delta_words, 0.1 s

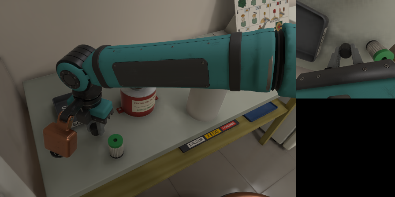R -135 502 376, 1 100 0, 94 0 -35, 28. Camera 541, 3 70 71, 100 -5 0

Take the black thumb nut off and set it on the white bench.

R down 4 tipaway 0 close 27
